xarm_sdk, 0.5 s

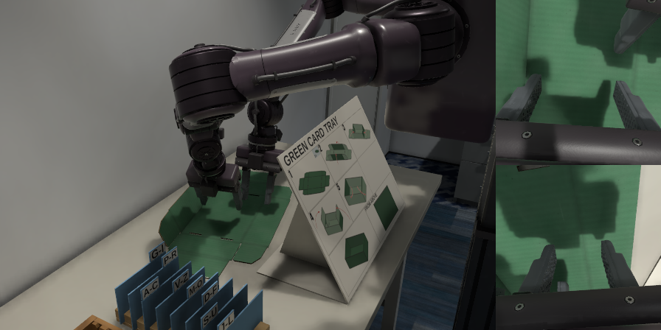R 426 24 44, 0 23 -97, -99 -10 -3, 48. L 487 88 49, 7 -42 -91, -99 -17 0, 77. Base. Camera -31 957 614, 41 -81 -42, -89 -45 -1
right.set_servo_cartesian([425.6, 23.6, 44.1, -178.5, 13.1, -83.6])
right.set_gripper_position(370)
left.set_servo_cartesian([486.5, 88.4, 48.6, -180.0, -25.1, -80.4])
left.set_gripper_position(597)
base.move(0.0, 0.0, 0.0)

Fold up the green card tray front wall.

right.set_servo_cartesian([390.4, 20.1, 34.5, -176.9, 0.0, -85.0])
right.set_gripper_position(616)
left.set_servo_cartesian([512.3, 93.7, 24.2, -179.8, -25.3, -80.5])
left.set_gripper_position(10)
base.move(0.0, 0.1, 0.0)
